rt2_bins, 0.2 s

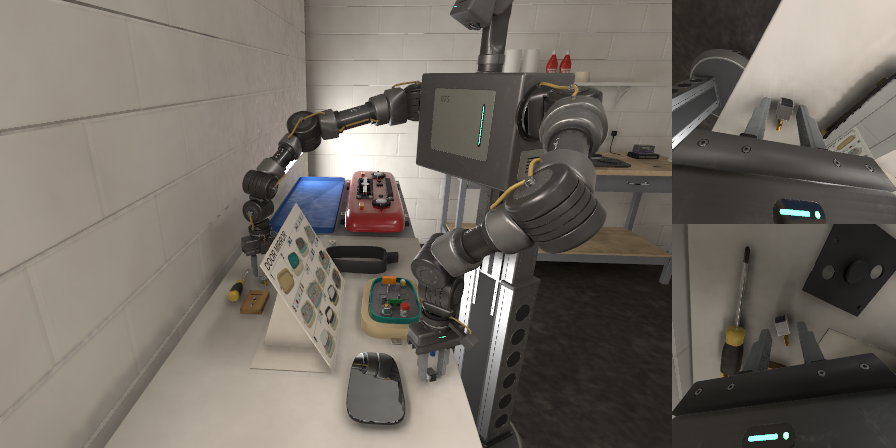R 604 -307 40, 0 0 -100, -100 -8 0, 37. L 396 277 19, 0 0 -100, 99 -12 0, 37. Base. Camera 893 808 625, -41 -84 -35, -90 44 0

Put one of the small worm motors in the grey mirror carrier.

0 128 128 128 128 128 128 170 128 128 128 128 128 128 248 128 128 128
